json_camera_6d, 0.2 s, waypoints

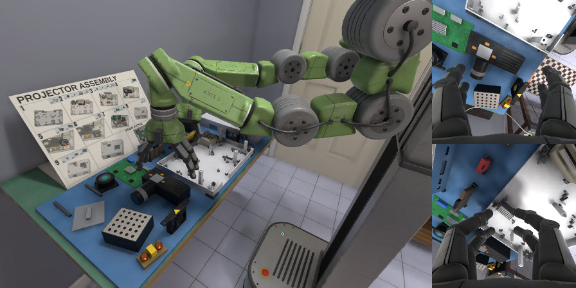R -118 -5 789, -19 91 35, 96 10 26, 35, tips 18 -26 147, 18 25 147, -18 25 147, -18 -25 147. L -131 61 593, -6 84 54, 99 13 -9, 126, tips 18 74 147, 18 -74 147, -18 -74 147, -18 74 147. Base. Camera 506, 6 -84 -53
{"right": {"position": [-0.118, -0.005, 0.789], "rotation": [-0.205, -0.391, 0.897, 0.960, 0.101, 0.263], "gripper": 0.035, "thumb": [0.018, -0.026, 0.147], "index": [0.018, 0.025, 0.147], "middle": [-0.018, 0.025, 0.147], "ring": [-0.018, -0.025, 0.147]}, "left": {"position": [-0.131, 0.061, 0.593], "rotation": [0.145, -0.525, 0.839, 0.988, 0.126, -0.092], "gripper": 0.126, "thumb": [0.018, 0.074, 0.147], "index": [0.018, -0.074, 0.147], "middle": [-0.018, -0.074, 0.147], "ring": [-0.018, 0.074, 0.147]}, "base": [0.000, 0.000, 0.000]}

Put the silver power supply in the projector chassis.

{"right": {"position": [-0.114, -0.009, 0.794], "rotation": [-0.207, -0.391, 0.897, 0.959, 0.099, 0.265], "gripper": 0.034, "thumb": [0.018, -0.025, 0.147], "index": [0.018, 0.025, 0.147], "middle": [-0.018, 0.026, 0.147], "ring": [-0.018, -0.025, 0.147]}, "left": {"position": [-0.133, 0.065, 0.590], "rotation": [0.196, -0.518, 0.832, 0.979, 0.152, -0.136], "gripper": 0.119, "thumb": [0.018, 0.066, 0.147], "index": [0.018, -0.065, 0.147], "middle": [-0.018, -0.065, 0.147], "ring": [-0.018, 0.065, 0.147]}, "base": [0.000, 0.000, 0.000]}
